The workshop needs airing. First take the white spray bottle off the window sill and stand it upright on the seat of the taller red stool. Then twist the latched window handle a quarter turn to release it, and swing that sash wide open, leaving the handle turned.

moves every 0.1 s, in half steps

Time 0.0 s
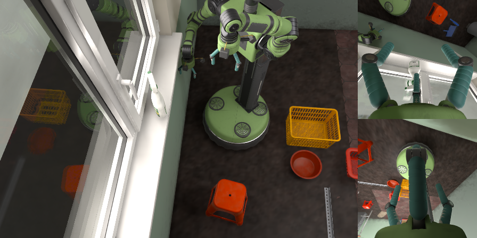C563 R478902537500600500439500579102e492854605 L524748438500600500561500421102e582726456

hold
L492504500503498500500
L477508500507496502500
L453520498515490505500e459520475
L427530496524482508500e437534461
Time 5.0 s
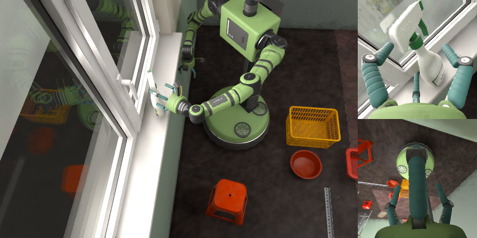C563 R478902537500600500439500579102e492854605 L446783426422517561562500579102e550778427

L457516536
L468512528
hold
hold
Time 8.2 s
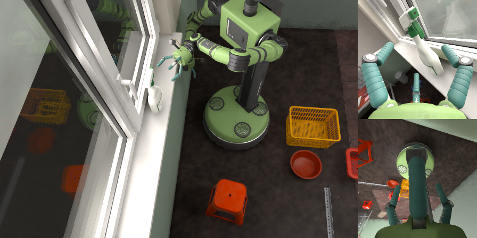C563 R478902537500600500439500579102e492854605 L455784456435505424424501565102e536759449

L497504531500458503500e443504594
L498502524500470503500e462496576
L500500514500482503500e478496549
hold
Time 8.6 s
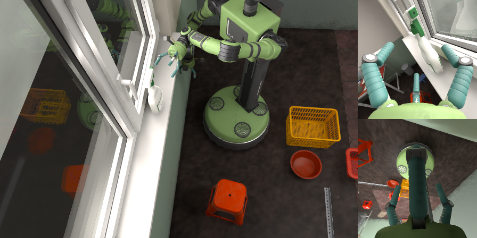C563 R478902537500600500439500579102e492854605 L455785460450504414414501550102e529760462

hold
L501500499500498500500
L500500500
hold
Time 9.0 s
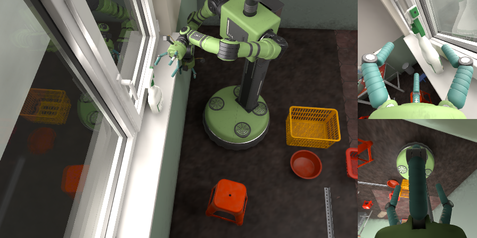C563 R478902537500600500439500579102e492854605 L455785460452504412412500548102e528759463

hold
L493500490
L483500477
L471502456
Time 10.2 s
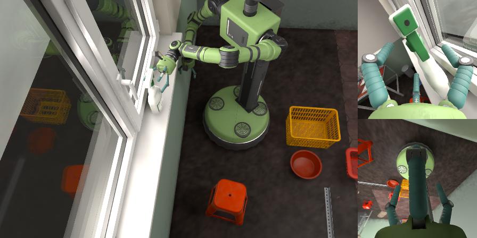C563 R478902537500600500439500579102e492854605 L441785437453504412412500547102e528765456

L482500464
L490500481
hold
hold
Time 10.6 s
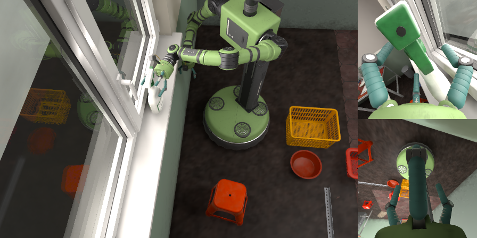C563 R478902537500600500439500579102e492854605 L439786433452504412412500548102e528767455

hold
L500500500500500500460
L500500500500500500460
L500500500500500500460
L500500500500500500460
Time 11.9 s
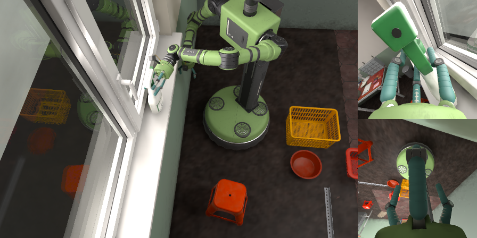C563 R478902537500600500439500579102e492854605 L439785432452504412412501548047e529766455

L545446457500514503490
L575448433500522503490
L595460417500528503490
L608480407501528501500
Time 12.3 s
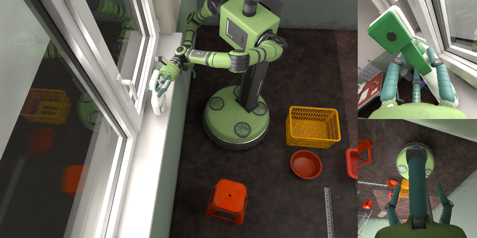C563 R478903537500600500439500579102e492854605 L447779425444504418417501556046e541759444

L609496403499526501500
L606516406500522500500e646504406
L604532409500518500500e640520421
L598550411501514501500e630538430
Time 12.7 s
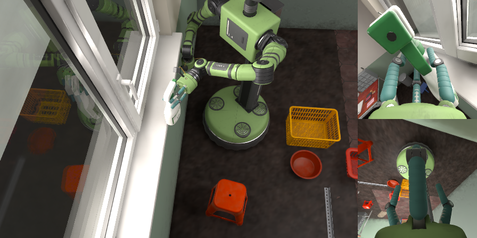C563 R478902537500600500439500579102e492854605 L463780409433503426426501567046e564758428

L595566414501512501500e621568433
L586580417501510501500e611584440
L579592421500508500500e601602447
L572600428
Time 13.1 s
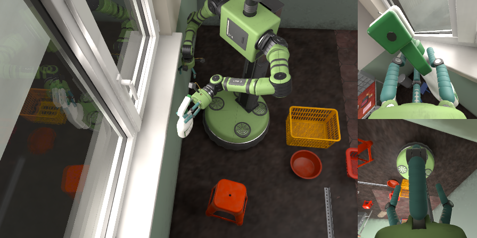C563 R478902537500600500439500579102e492854605 L477792396429504430430500571046e582769418

L566608433e580598470
L561612439500502500500e563592481
L558618442e553582488
L556618443
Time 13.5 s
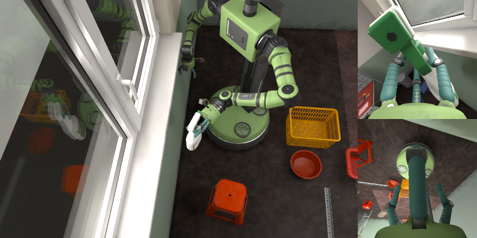C563 R478902537500600500439500579102e492854605 L485807387428503431431500572046e593784414

L559620443501498499500
L562620446
L566618447501496499500e531560503
L570616449499494499500
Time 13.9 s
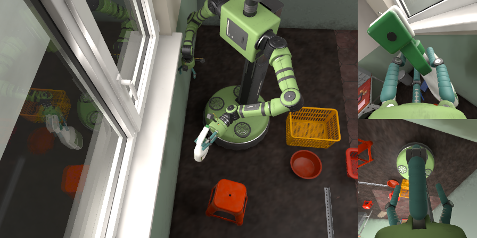C563 R478902537500600500439500579102e492854605 L495828376428504430430499572046e598794413

L576612449499490499500
L583608451500488500500
L591604454500486500500
L600598457501482499500
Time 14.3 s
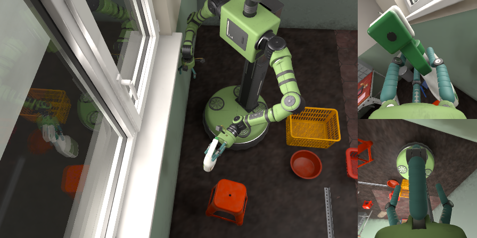C563 R478902537500600500439500579102e492855605 L507846368432503426426500568046e601802414

L605594460501480499500
L605594462501474499500
L601598464500472500500
L593608464500470500500
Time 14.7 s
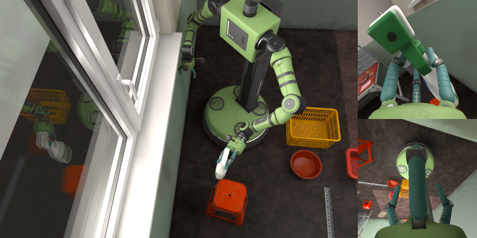C563 R478902537500600500439500579102e492855605 L523861361442504419419500558046e603808415

L581614463500470500500
L570622463500468500500
L560624464501468499500
L550620468503470500500
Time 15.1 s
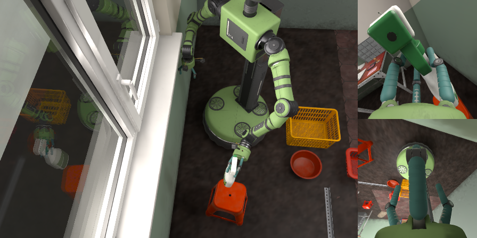C563 R478902537500600500439500579102e492855605 L534880355456503410410500544046e596820418

L540608472503476500500
L530584479503484500500
L520558486
L513532493
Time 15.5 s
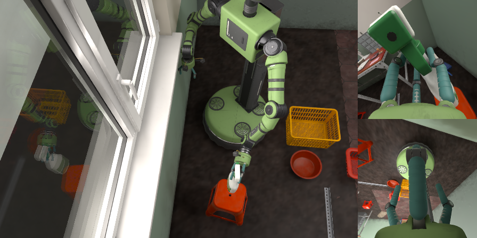C563 R478902537500600500439500579102e492855605 L540896351465503406406500535046e588832423

L506512497
hold
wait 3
L500494503499500501500
R501502501 L500498503
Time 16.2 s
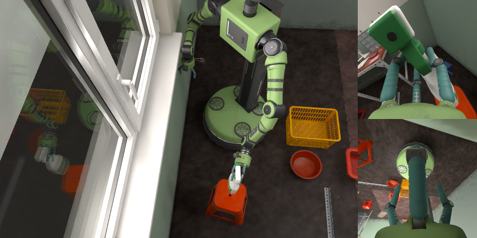C563 R478902537500600500439500579102e492855605 L540898351466504406406500534046e587834424

R501508501 L500504503
R500520503e501516501 L501516501e497520503
R500534503e500532500 L501530501e500532500
R500548503e500548500 L501544501e501546499
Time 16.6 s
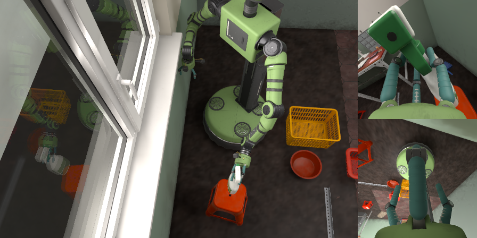C563 R478905537500600500439500579102e492856605 L540900351466504406406500534046e587836425

R500560503e500556500 L500556500e499558501
R499568501e503560500 L500562500e494566506
R500570503e503560500 L499564501e494568506
R501566501e503560500 L500562503e497562503
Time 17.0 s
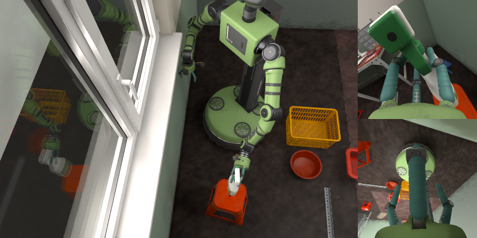C563 R478915537500600500439500579102e492865605 L540910350466503406406500534046e586846426

R501562501e500560500 L500558503e500560500
R501560501e500560500 L501556501e501558499
R501556501e500560500 L501552501e503554497
R500556503e500558500 L501554501e503556497
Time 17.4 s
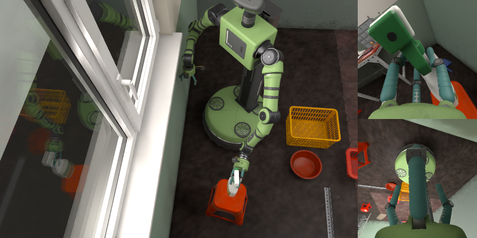C563 R478924537500600500439500579102e492874605 L540920351466504406406500534046e586856426

R500558503e500558500 L501554501e501556499
R500558503e500558500 L500552500e501556499
R499560501e500558500 L499554501e500556500
R500556500e499558499 L499552501e503554497
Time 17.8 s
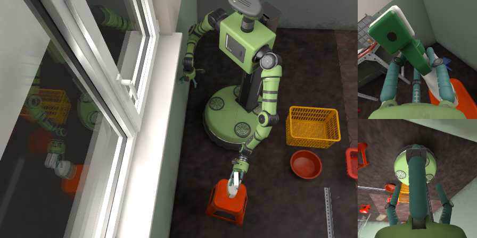C563 R478933537500600500439500579102e492883605 L540928351466504406406500534046e586865426

R500556500e499558499 L500552503e503554497
R501556501e500558500 L500552503e503554497
R501556501e500558500 L501552501e503554497
R500558503e500558500 L501552501e501556499
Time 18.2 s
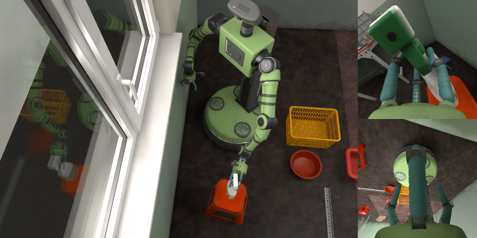C563 R478942537500600500439500579102e492892605 L540937351466504406406500534046e586873426

R500556503e500558500 L501552501e501556499
R500556503e500558500 L500552500e501556499
R501556501e500558500 L500552500e501556499
R501554501e499558499 L500550500e503554497
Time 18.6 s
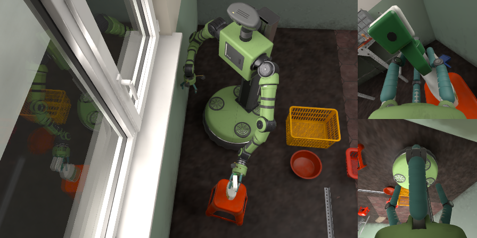C563 R478951537500600500439500579102e492901605 L540946351466504406406500534046e586882426

R500548500e497556500 L500544503e506546492
R500538500e496548499 L500534503e509536489
R499524501e497534500 Le506522492
hold
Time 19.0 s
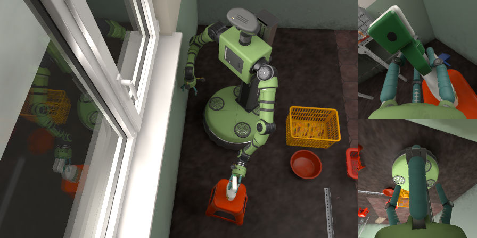C563 R478957537500600500439500579102e492909605 L540953351466504406406500534046e587889425

L500498500
hold
hold
hold
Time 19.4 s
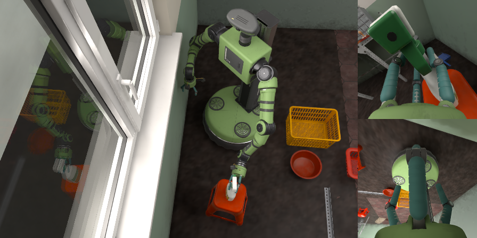C563 R478958537500600500439500579102e492909605 L540953351466504406406500534046e587889425

L501500501
L501504501
L501508501
L499510501
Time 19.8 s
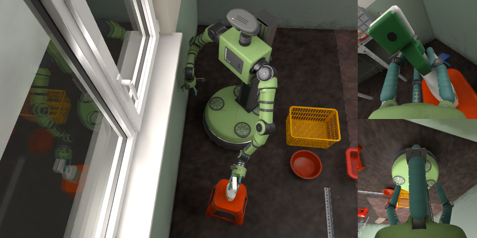C563 R478958537500600500439500579102e492909605 L540954351466504406406500534046e586890425

L500512500
L500512503
L501514501
L501512501
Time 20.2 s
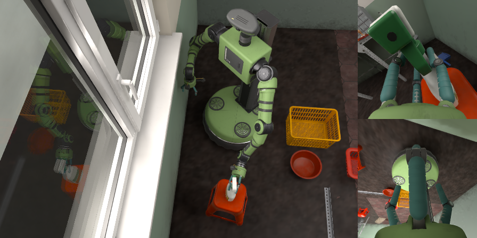C563 R478958537500600500439500579102e492910605 L540956351466504406406500534046e585893427

L500512500
L500512503
L501512501
L500512503
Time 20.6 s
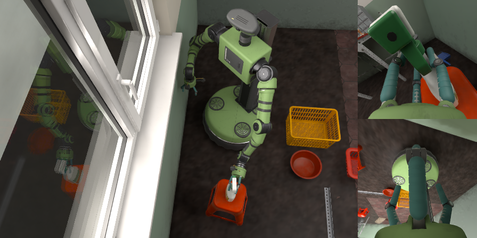C563 R478958537500600500439500579102e492910605 L540959351466504406406500534046e583895429

L499512501
L500512500
L500496500
hold
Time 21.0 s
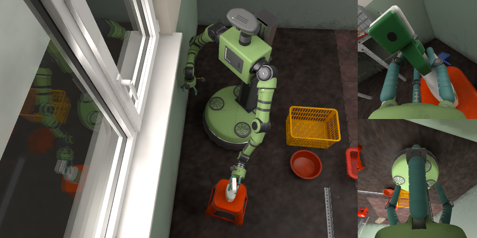C563 R478958537500600500439500579102e492909605 L540960351466503406406500534046e582897431

hold
hold
L500496503
hold
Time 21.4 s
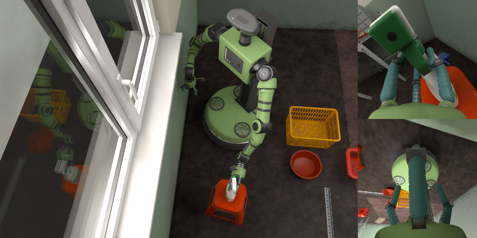C563 R478958537500600500439500579102e492910605 L540960351466504406406501534046e583896430

L500496500501500501540
L500498500500500500540
L500500500500500500540
L501506501500500500537
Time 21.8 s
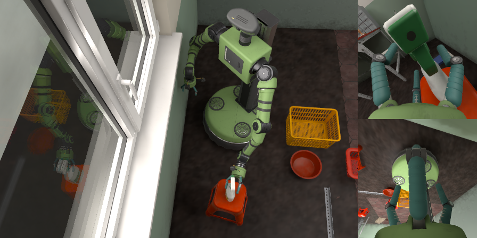C563 R478958537500600500439500579102e492909605 L540959351466503406406500534093e583896430

hold
hold
hold
L503500511
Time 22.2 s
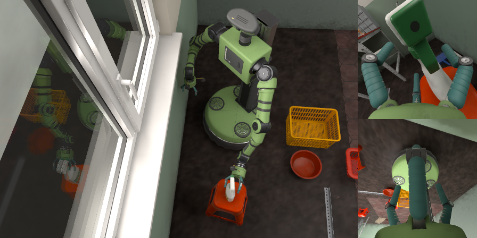C563 R478958537500600500439500579102e492910605 L540959351466503406406500534102e582897430

L511498528
L520496556
L531492581
L536492601
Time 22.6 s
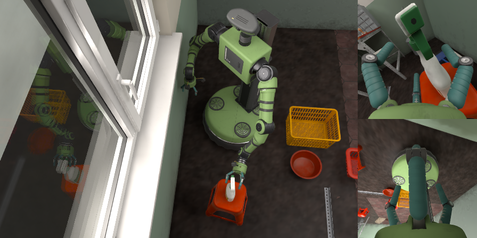C563 R478958537500600500439500579102e492910605 L543959359466503406406500534102e587894428

L542492610500500500500
L538492600
L531494581
L520494556
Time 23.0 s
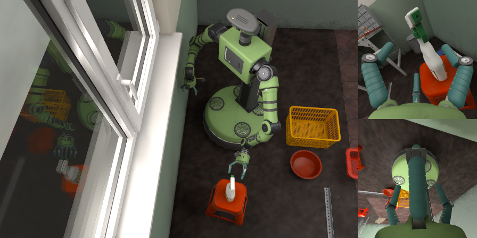C563 R478958537500600500439500579102e492910605 L548958373466504406406500534102e594891426

hold
hold
hold
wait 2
R500496500 L500498500e493494498
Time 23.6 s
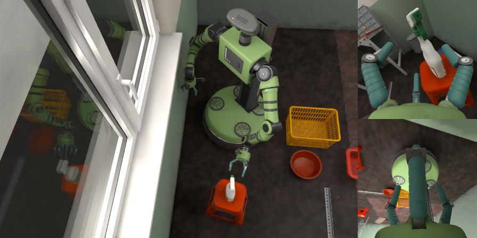C563 R478958537500600500439500579102e492910605 L550957377466503406406500534102e596891426

R500486500e500488500 L500488500e493484498
R500472500e500474500 L500474500e494470497
R500458500e500458500 L500458500e499456499
R500442500e499448499 L500442500e503442497
